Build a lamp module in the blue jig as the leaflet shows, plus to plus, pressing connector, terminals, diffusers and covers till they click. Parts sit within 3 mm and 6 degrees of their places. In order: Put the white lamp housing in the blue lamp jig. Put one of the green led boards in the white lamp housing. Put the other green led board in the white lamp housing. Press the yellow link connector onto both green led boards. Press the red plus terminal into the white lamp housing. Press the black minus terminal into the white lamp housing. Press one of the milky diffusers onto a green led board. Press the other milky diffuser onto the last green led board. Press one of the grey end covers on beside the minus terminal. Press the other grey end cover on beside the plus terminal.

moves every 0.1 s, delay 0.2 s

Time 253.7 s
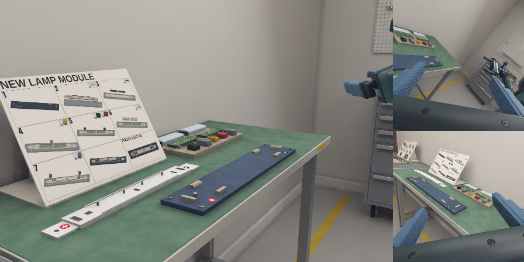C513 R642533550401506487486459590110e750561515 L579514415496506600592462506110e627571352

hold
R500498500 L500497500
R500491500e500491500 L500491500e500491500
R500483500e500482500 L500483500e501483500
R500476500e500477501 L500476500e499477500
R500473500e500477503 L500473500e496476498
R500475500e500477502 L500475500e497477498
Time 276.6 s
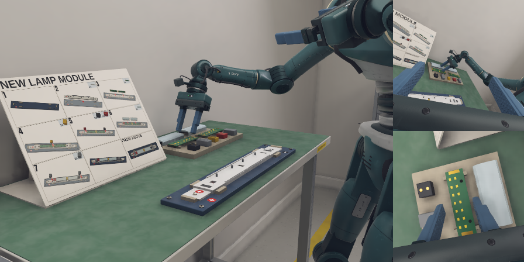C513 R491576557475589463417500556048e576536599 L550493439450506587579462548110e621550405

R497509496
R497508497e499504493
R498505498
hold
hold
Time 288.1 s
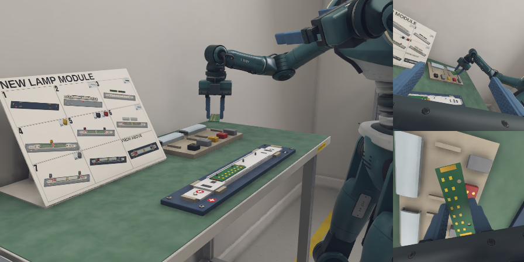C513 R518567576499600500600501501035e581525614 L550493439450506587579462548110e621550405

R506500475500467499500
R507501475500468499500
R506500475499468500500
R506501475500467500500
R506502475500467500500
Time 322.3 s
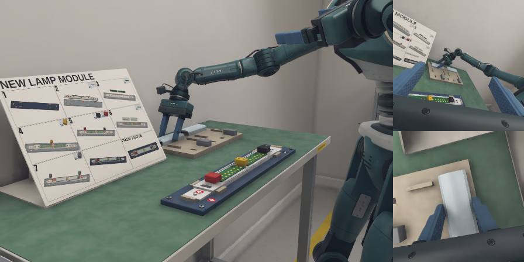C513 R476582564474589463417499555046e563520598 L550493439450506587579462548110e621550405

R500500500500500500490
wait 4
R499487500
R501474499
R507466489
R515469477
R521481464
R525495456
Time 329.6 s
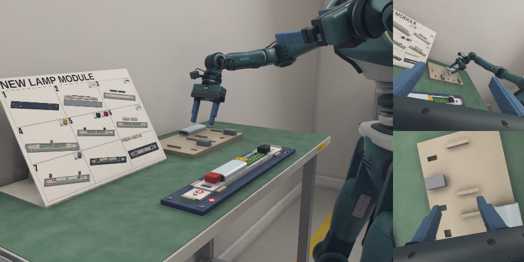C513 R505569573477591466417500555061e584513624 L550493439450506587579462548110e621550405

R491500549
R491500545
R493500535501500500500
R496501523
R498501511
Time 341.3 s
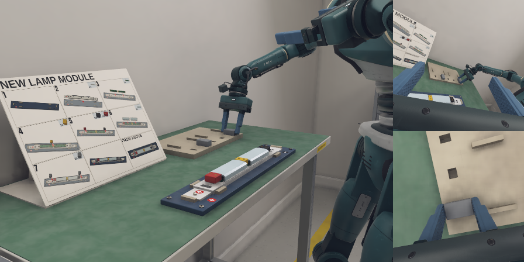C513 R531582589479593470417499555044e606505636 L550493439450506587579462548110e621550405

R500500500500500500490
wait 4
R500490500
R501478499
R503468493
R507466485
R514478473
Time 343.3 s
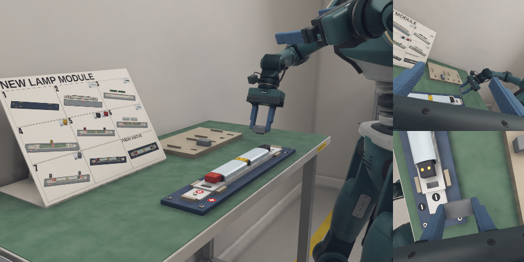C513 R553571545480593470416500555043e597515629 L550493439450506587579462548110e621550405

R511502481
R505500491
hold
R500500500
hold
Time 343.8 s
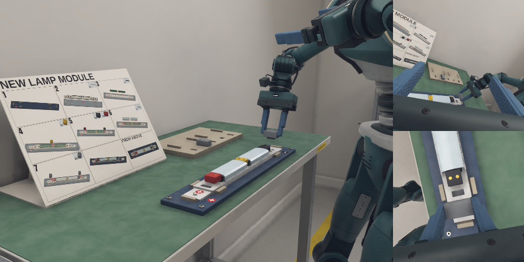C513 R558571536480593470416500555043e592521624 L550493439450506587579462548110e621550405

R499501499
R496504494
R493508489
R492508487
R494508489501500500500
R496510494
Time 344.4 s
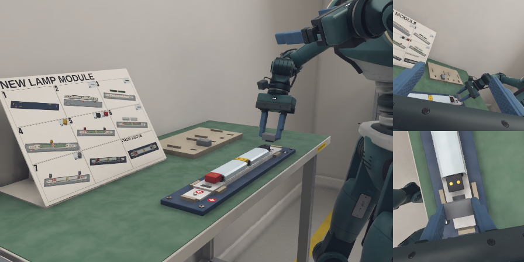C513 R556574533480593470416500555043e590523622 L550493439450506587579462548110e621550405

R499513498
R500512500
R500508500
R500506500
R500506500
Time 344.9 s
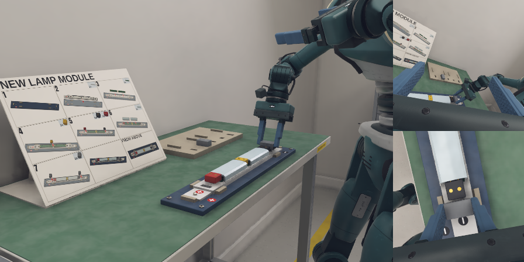C513 R555579531480594471416499555043e588527618 L550493439450506587579462548110e621550405

R500506500
R500505500
R500505500
hold
hold
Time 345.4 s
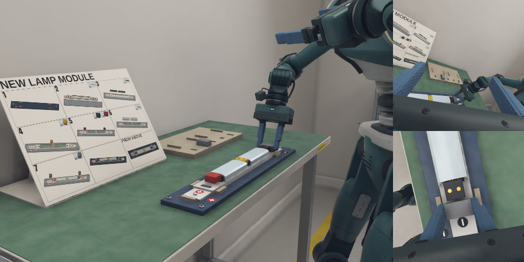C513 R554581531480593470416499555043e589527619 L551493439450506587579462548110e621550405

R500503500
R500501500501500500514
R500501500500500500511
R500500499500500500500
hold
R500499500
hold
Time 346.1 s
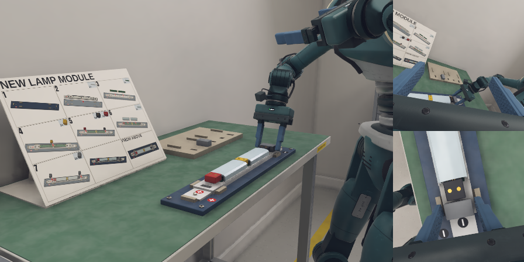C513 R555581531480593470416500555054e589528618 L550493439450506587579462548110e621550405

hold
R501489501
R499478503500500500504
R489473509
R477475515499500501500
R466485519497500502500
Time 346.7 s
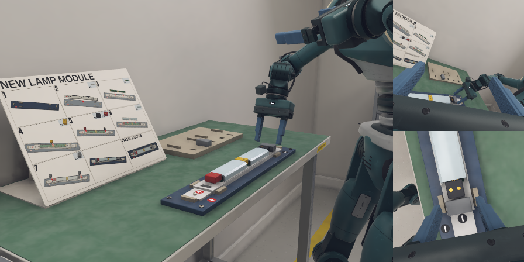C513 R554575532480593470416499555058e589526619 L550493439450506587579462548110e621550405

R460496521497500502500
R456501523497500502500e500486507
R456501523497500502500
R456501523496500502500
R457502522496500502500
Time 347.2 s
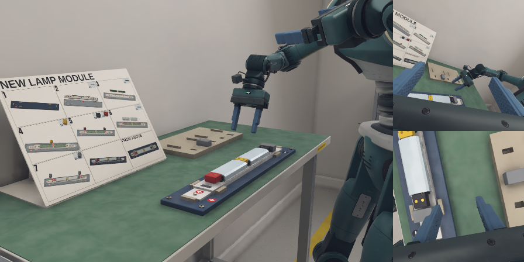C513 R534570543477591466416499555058e588518624 L550493439450506587579462548110e621550405

R460502522497500502500
R463501519498500502500
R472500514498500502500
R481500510
R491501506
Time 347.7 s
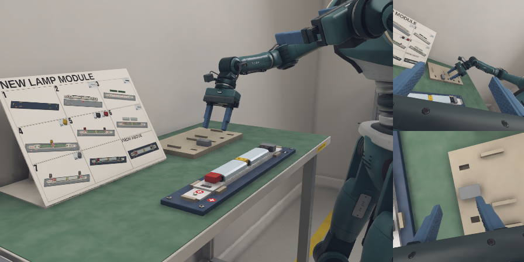C513 R512570555474588461416500555058e585516623 L550493439450506587579462548110e621550405

hold
R500500499
hold
hold
hold
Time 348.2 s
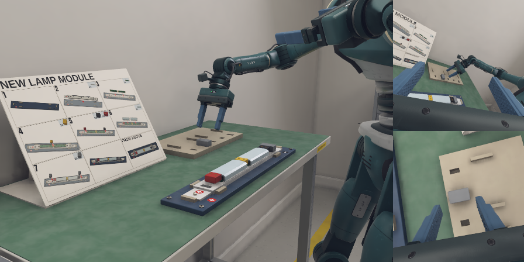C513 R510571556473588460416499555058e584516623 L550493439450506587579462548110e621550405

R497510496
R494520492499500500500
R494522490
R494518492
R496514494
R497512495
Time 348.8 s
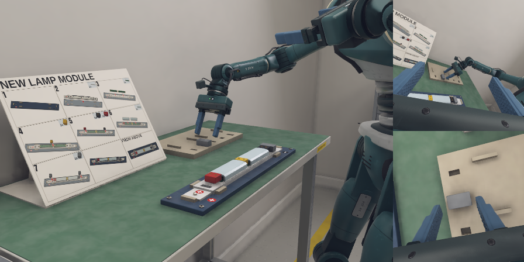C513 R507578553474588460416500555058e582520619 L550493439450506587579462548110e621550405

R498507497
hold
hold
R500500500500500500460
R500500500500500500460
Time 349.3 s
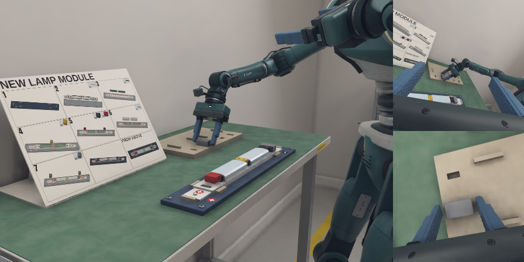C513 R506582551473588460416500555058e581522617 L550493439450506587579462548110e621550405

R500500500500500500460
R500500500500500500460
R500500500500500500490
R500500500500500500490
R500500500500500500490
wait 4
R500488500
R500475498
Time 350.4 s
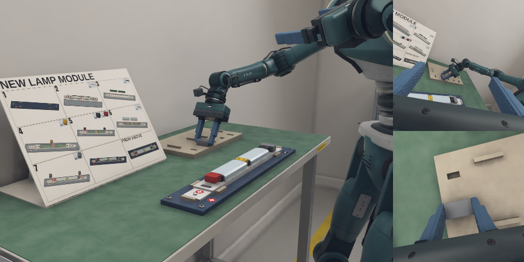C513 R506582551473587460416500555043e581522617 L550493439450506587579462548110e621550405

R500466489
R501466476
R501479462
R502494451
R502502446
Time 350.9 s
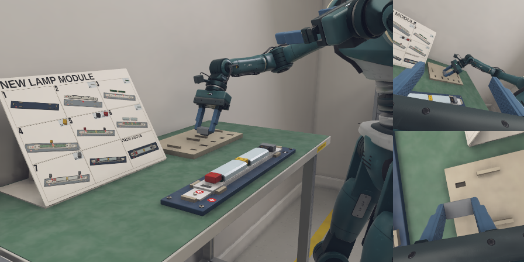C513 R506568544473587460416500555043e576519615 L550493439450506587579462548110e621550405

R502503446
R502502446500501501500
R502502446
R502502446
R502502446
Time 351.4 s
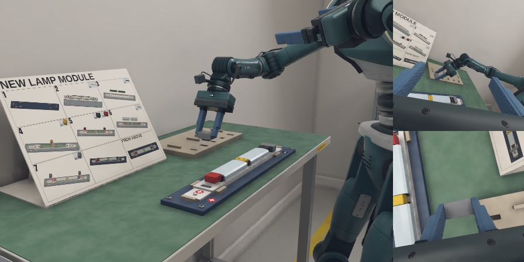C513 R507569518473588460417500555043e567523601 L550493439450506587579462548110e621550405

R502502446
R502502446
R502502446
R502502447
R502502448
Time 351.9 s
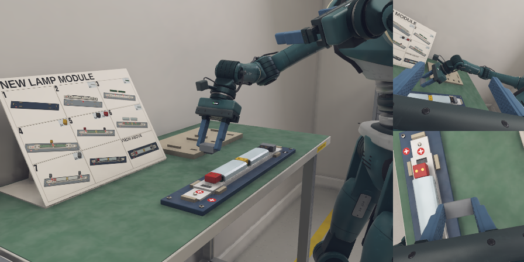C513 R508570487473588460417500555043e557526572 L550493439450506587579462548110e621550405

R502502453
R502501464
R501501476
R501500488
hold
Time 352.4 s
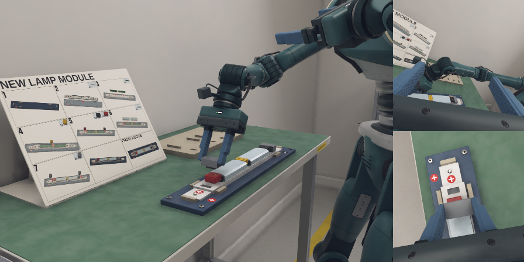C513 R509571463473588460417499555043e556524552 L550493439450506587579462548110e621550405

R500500500
hold
R499501499
R496503494
R493506490
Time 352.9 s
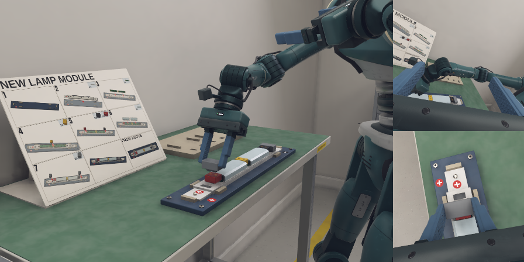C513 R509572461473587460417499555043e556524551 L550493439450506587579462548110e621550405

R492507489
R493507491500499500500
R495510495
R498513498
R500512499
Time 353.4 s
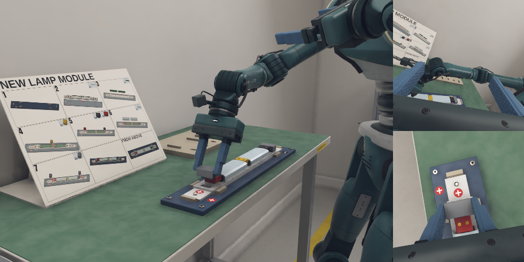C513 R505576456473588460416500555043e557523543 L550493439450506587579462548110e621550405

R500508500
R500506501
R500506500
R500506500
R501506500
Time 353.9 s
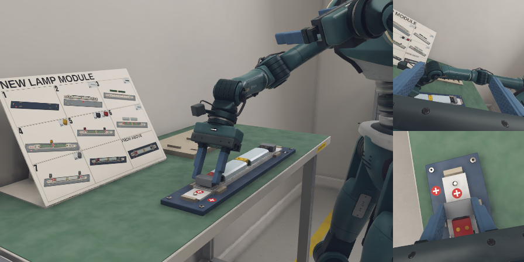C513 R505580456473588460416500555043e558524542 L550493439450506587579462548110e621550405

hold
R500505500
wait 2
R500503500
R500500500501500500514
R500500500501500500511
hold
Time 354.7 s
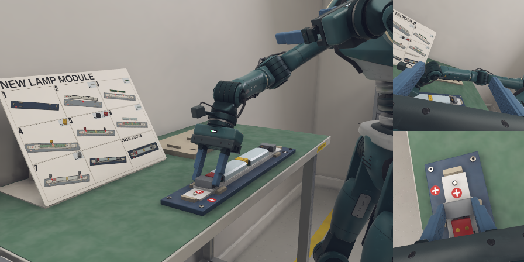C513 R505580456473587459416500555043e559524542 L550493439450506587579462548110e621550405

hold
hold
hold
hold
hold
hold
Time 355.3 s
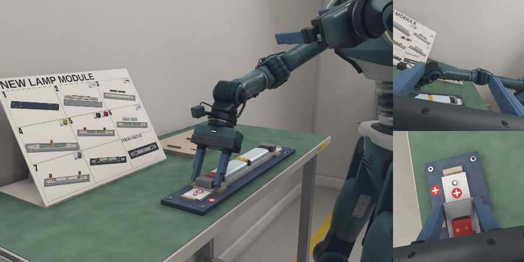C513 R505581456473588460416500555054e559524542 L550493439450506587579462548110e621550405

hold
R503491504
R506482508
R508472514
R510466517
R512462520
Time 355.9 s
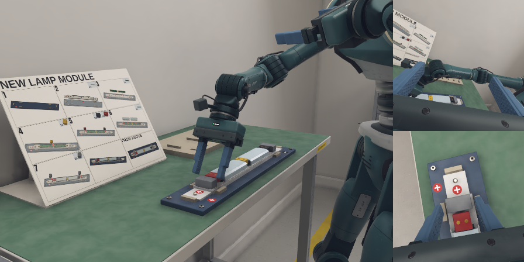C513 R507575458473588460416499555054e557524545 L550493439450506587579462548110e621550405

R513463521
R513464521
R513468519
R510475515
R506483510
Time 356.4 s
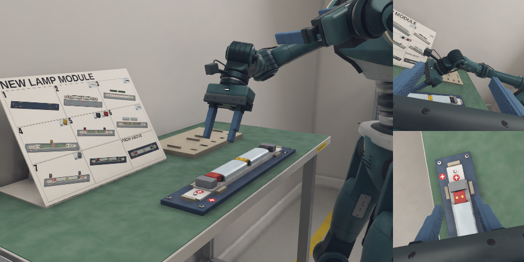C513 R514556469473588460416499555054e553520560 L550493439450506587579462548110e621550405

R503491505
hold
hold
hold
hold
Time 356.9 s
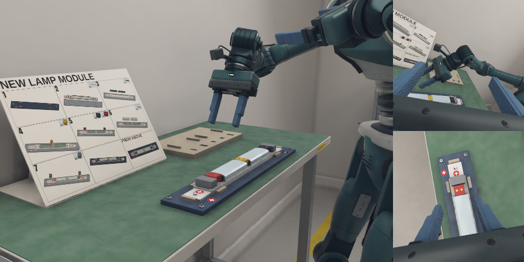C513 R516550473474588460416500555054e552518565 L550493439450506587579462548110e621550405

hold
hold
hold
hold
hold
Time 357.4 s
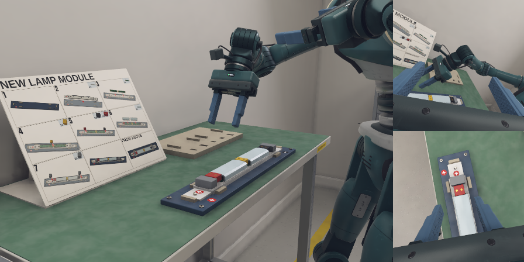C513 R516550473474588460416500555054e552518565 L550493439450506587579462548110e621550405

hold
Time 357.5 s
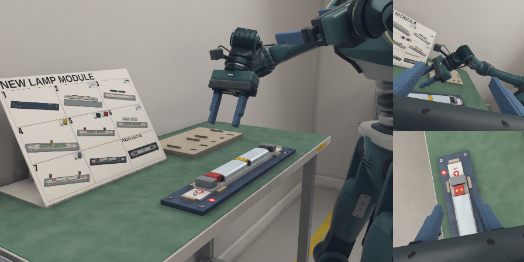C513 R516550473474588460416500555054e552518565 L550493439450506587579462548110e621550405

hold
hold
hold
hold
hold
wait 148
done
